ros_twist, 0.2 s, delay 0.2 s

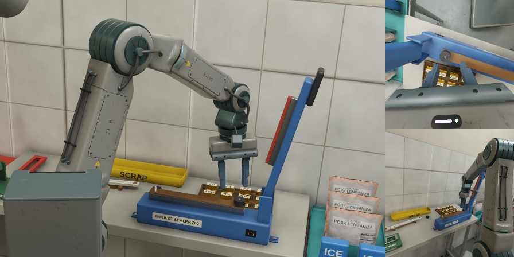R 324 -376 980, -3 -10 -99, -2 99 -10, 44. Base. Camera -885 -93 1602, 92 -13 -36, -12 -99 5

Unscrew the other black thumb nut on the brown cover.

twist: {linear: {x: -0.003, y: 0.000, z: -0.019}, angular: {x: 0.00, y: 0.00, z: 0.00}}
gripper: {position: 0.044}
cmd_vel: {linear: {x: 0.000, y: 0.000}, angular: {z: 0.00}}
